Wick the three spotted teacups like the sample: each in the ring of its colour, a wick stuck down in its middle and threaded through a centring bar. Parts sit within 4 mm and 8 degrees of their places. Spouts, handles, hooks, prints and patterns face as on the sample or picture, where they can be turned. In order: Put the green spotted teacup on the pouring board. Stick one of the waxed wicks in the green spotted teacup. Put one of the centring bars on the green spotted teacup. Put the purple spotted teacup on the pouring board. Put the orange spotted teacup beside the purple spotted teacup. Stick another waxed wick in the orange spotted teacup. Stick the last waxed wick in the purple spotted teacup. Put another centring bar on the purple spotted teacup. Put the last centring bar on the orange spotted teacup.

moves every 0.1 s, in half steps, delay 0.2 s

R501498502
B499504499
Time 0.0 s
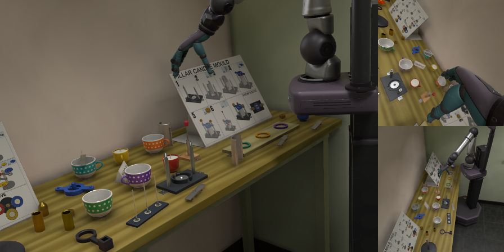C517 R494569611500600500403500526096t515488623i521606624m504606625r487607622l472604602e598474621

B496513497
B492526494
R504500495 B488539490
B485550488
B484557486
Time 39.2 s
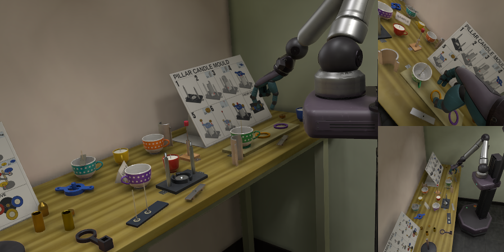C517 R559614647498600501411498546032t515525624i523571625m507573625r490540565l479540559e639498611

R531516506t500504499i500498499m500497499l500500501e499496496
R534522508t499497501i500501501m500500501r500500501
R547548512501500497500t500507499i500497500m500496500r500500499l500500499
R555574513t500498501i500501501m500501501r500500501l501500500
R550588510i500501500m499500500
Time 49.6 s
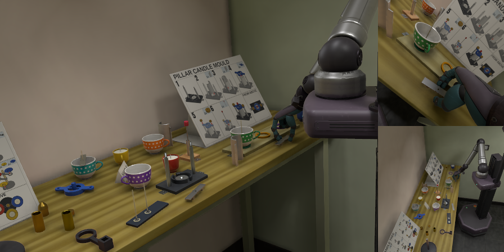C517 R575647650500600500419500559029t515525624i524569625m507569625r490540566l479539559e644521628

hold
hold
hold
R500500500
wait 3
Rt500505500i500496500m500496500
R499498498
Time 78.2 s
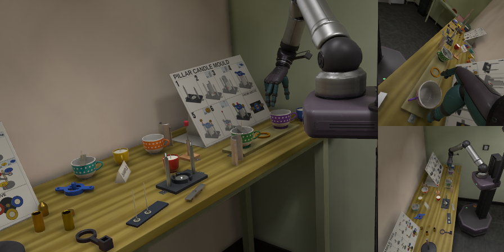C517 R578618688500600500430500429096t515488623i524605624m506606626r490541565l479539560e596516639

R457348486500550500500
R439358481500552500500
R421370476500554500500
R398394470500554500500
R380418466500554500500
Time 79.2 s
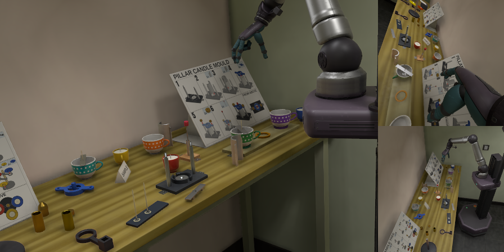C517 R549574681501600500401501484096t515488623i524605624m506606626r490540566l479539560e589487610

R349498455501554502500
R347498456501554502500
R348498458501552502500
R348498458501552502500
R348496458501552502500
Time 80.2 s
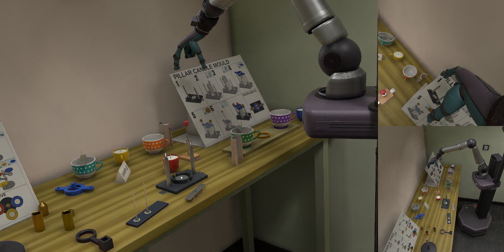C517 R489573666501600500415501552096t515488623i524605624m506606626r490540566l479539560e563486590

R370564462503554501500
R390594466503554501500
R410616474501554502500
R432634481501554502500
R449644486501552502500
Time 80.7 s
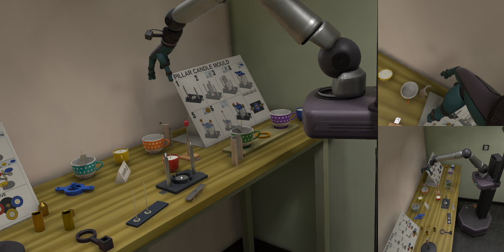C517 R462582659501600500439501579096t515488623i524605624m506606626r490540566l479539560e538501578

R466648489501546502500
R477646491501536502500
R488630496500524500500
R493608497
R498580501
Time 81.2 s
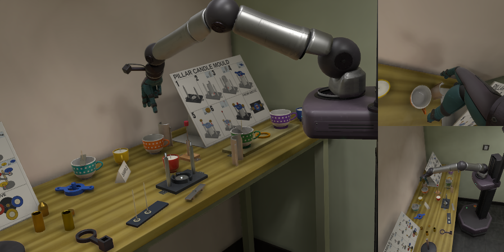C517 R451609656501600500467501595096t515488623i524605624m506606626r490540566l479539560e520526571

R503558501
R503538501
R503526501
R503514501
R503510501
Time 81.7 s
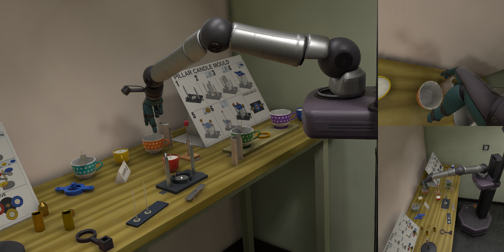C517 R450625656501600500473501596096t515488623i524605624m506606626r490540566l479539560e516537571

hold
hold
hold
hold
hold
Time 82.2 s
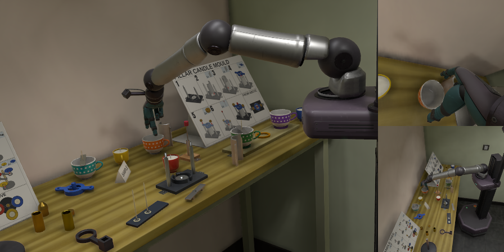C517 R450628656501600500473501596096t515488623i524605624m506606626r490540566l479539560e515539571

hold
R502498503
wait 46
R503508501501504502500
R504518499501506502500
R503536498500508500500
R502546499e491546497
R502548499500504500500
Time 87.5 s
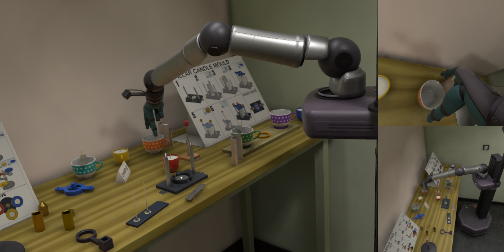C517 R450629656501600500474500597096t515488623i524605624m506606626r490540566l479539560e515540571

R503540501
R503528501
R503516501
hold
hold
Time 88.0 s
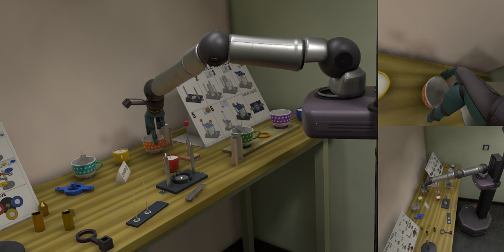C517 R450637656501600500477500597096t515488623i524605624m506606626r490540566l479539560e514547571

hold
hold
Rt500504501i500497501m500498500
Rt500510502i500495501m500495500
Ri500495501
Rt500507501i500498500m500496500
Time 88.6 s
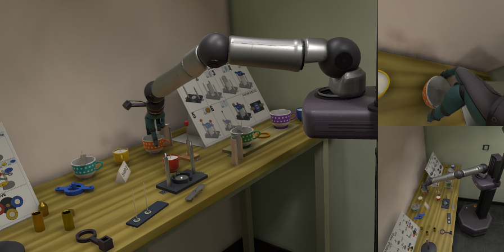C517 R450638656501600500477500597096t515490623i524603625m506605626r490540566l479539560e514548571

Rt500499500i500506498m500496500
Rm500496500
Rm500496500
Rt500501500m500496500
Ri500504499m500495500
Rm500495500
Rm500495500
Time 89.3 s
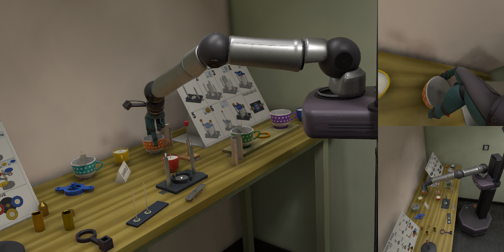C517 R450638656501600500477500597088t515494624i524600626m506596626r490540566l479539560e514548571

Rm500495500
Rm500495500
Rt500501500m500500499
Rt500510501i500496501m500497499r500500499l500500499
Rt500519502i500492502m500494499r500500497l501500497
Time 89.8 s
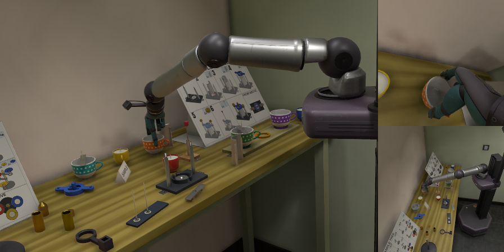C517 R450638656501600500477500597087t515495624i524604625m506589626r490540566l479539560e514548571

Rt500522501i500491502m500489499
Rt500517501m500487499r500500497l501501497
Rt500517500i499494501m500484498r500500497l501500497
Rr500500497l500500498
Rr500500497l500500498
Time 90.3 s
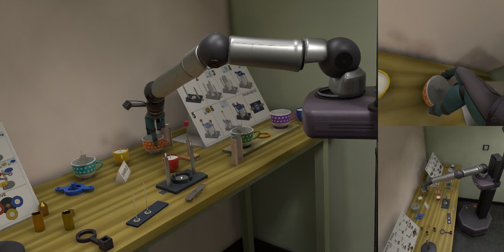C517 R450638656501600500477500597077t515502625i524597627m506591625r490540562l479539556e514548571

Ri500496501r500500497l500500498
hold
Rr499501498l500501498
R503490501
R503476501
R503452501t499518501r500501499l500501499
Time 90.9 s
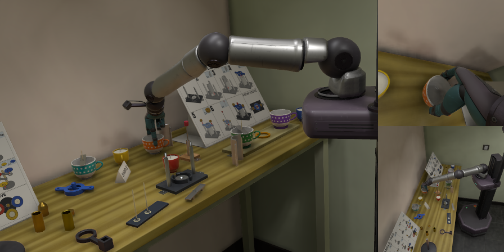C517 R450638656501600500477500597077t516501625i523596627m506590625r490540558l479540552e514548571

R503426501
R506396501
R508372502r500502499l500501500
R513356501
R518350502500496500500
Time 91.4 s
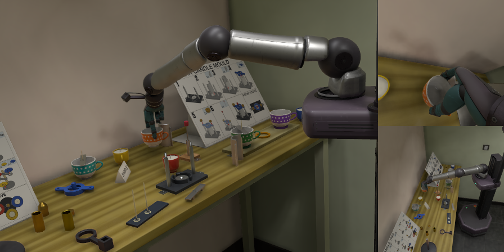C517 R450629656501600500477500597077t515501625i524596627m506590625r490541556l478541551e515541570

R524348503500494500500
R531348503500492500500
R541350504499492498500
R551352504499492498500
R565360507500492500500
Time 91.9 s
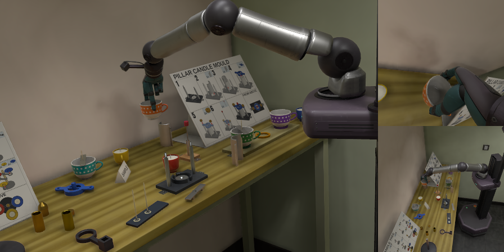C517 R453601656500600500474500597077t515501625i524596627m506590625r490543556l478542551e521523568

R579368509500492500500e566410487
R598382509500492500500e573410487
R613400510500492500500e582412485
R630424511500492500500e589412488
R642448513499490498500e594418492
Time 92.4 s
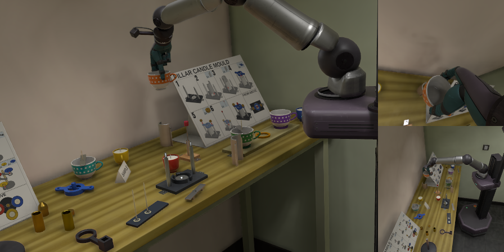C517 R465574658501600500469500595077t515501625i524596627m506590625r490543556l478542551e533505566

R650470514499490498500
R653486515499492498500
R654494514500492500500
R655498511500492500500
R655500511500492500500
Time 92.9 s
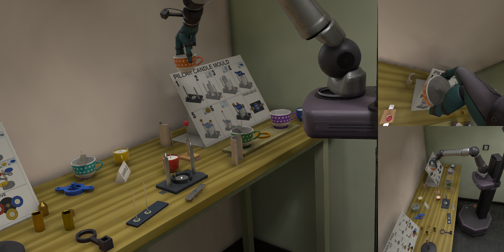C517 R492564660501600500464500593077t515501625i524596627m506590625r490543556l478542551e552488564

R656500513500492500500
R654502514500492500500
R654508514499492498500
R649526513499492498500
R640548511500492500500
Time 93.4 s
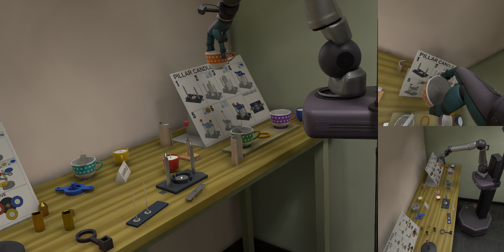C517 R521564662500600500459500591077t515501625i524596627m506590625r490543556l478542551e573478566

R622576509500492500500
R602602508500492500500
R579618507500492500500
R559626506500492500500
R544622504502492499500
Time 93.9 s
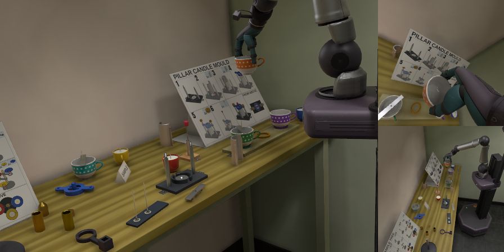C517 R547574664500600500453500589077t515501625i524596627m506590625r490543556l478542551e586475570

R533610502e500518592
R524596500e509520588
R516586499500498500500e501522579
R513582498e483526572
R509574499
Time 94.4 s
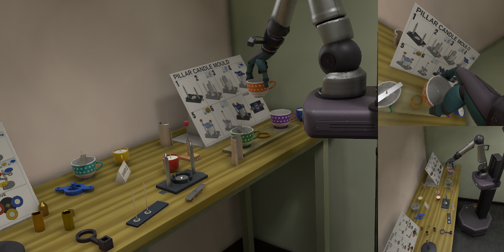C517 R555596665501600500449500586077t515501625i524596627m506590625r490543556l478542551e584478586

R506560501
R503546501
R503530501
R504520499
R503512501
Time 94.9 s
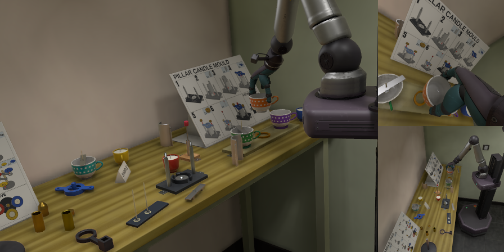C517 R557610665500600500449501586077t515501625i524596627m506590625r490543556l478542551e579483598

R502508499
hold
hold
hold
Rt500517500i500497501m500485499
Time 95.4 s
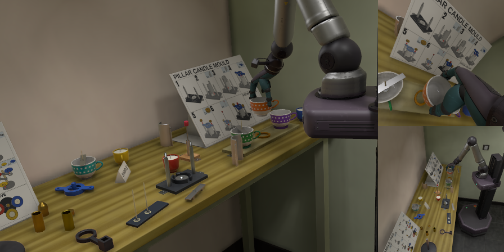C517 R557614665501600500449500586077t515501625i524596627m506590625r490543556l478542551e575485600

hold
hold
R502498496
hold
hold
hold
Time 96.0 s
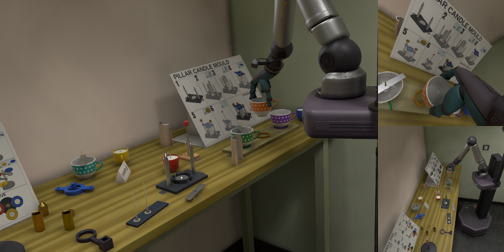C517 R557614665501600500449500586078t515501625i524597627m506589626r490543556l478542551e575485600

hold
R500504500t501520501i499494501m500488498
R500512500
R500528500
R500546500
R502564499
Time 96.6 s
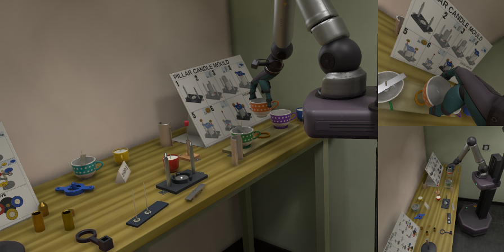C517 R557615665500600500449500586077t515501625i523596627m506590626r490543556l478542551e574486600

R499578498
R502576499
R502564499
R503548501
R504536499
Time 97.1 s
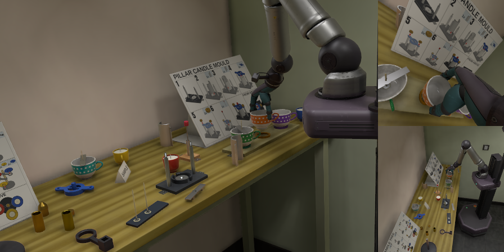C517 R556628665500600500449501586077t515501625i523596627m506590626r490543556l478542551e563495608

R503526498
R501520497
R501514497
hold
hold
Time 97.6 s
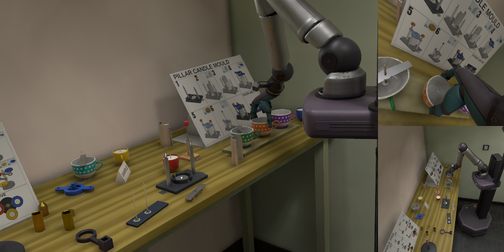C517 R556634665501600500449500586077t515501625i523596627m506590626r490543556l478542551e557502612

hold
Rt500518500m500488499
Rt500509501i500498501m500494500
R502500499t500499500i500501500m500501500
Rt500498500i500502500m500502500
Rt500496500i500502499m500504500
Rt500490499i500503499m500516500r500499502l500499502
Rt500489498i500506498m500514500r500499504
Ri500508497r500497505l501498505
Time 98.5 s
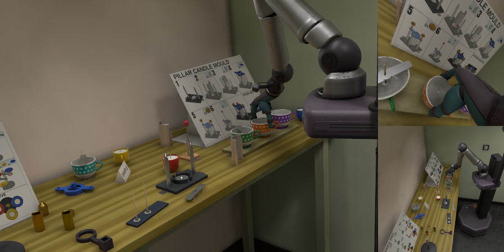C517 R556635665500600500449500586086t515496625i523599627m506594626r490543556l478542551e556503612

Rt500498499r500499506l501499503
R502496499
R502492499i501504499m501500500r500500504l501499503
R502482499
R503468498
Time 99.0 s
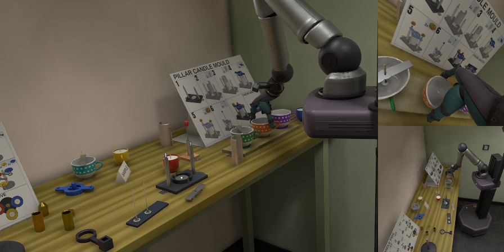C517 R556635665501600500449500586096t515488623i523602625m506607626r490541564l479540556e556503612

R503454498l500500502
R502446499
R502446499
R502456499e539462476
R502468499
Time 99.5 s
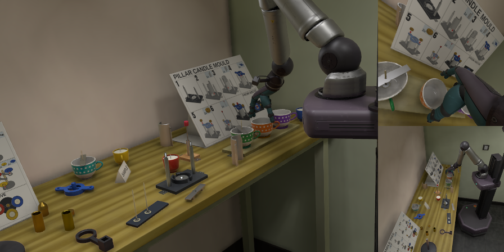C517 R556628665500600500449500586096t515488623i524606624m507607626r490540566l479539560e560497609

hold
hold
hold
hold
hold
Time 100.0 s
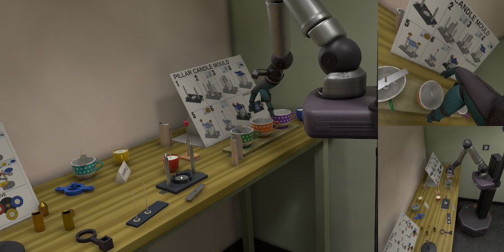C517 R556623665501600500449500586096t515488623i524606624m507607626r490540566l479539560e565492605

Ri499500500m499497500
Ri496500500m498476498
Ri494500500m498449480
Ri493500499m500448460
Rm502467458
hold
Ri499503499
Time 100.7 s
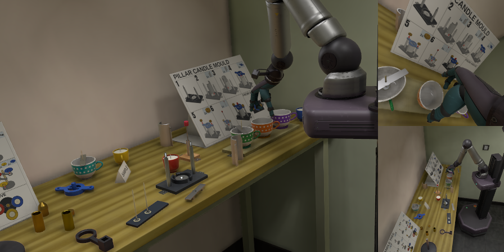C517 R556623665501600500449500586077t515488623i518605624m505555604r490540566l479539560e565492605

Rm500499494
hold
Rt500502501i500499500
R501492497t500518502i500489502m500500499
R499480496i500487501
